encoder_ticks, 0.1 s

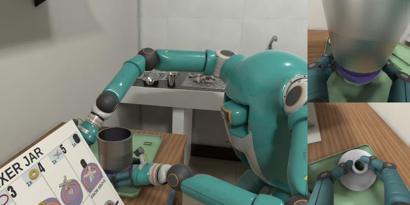R joints 115 40 -101 72 -111 31 -54, 734 -6 50, 63 34 -70, 61 -77 17, 24, tips 0 -21 144, 12 11 143, -12 27 147. L joints 52 56 -42 110 -135 16 -73, 575 56 37, 61 -75 -26, -76 -64 7, 96, tips 0 58 146, 12 -56 147, -12 -54 147. Torso joints 407. Base. Camera 669 868 533, -24 -92 -32, -97 25 0
3362,2502,893,2870,791,2396,1430,24,0,-21,144,12,11,143,-12,27,147,2642,2681,1568,3299,517,2229,1221,96,0,58,146,12,-56,147,-12,-54,147,407,0,0,2048

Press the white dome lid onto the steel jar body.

3398,2527,908,2899,829,2429,1407,9,0,-10,140,12,11,143,-12,9,142,2639,2678,1569,3298,514,2233,1222,81,0,30,145,12,-33,147,-12,-34,147,407,0,0,2048
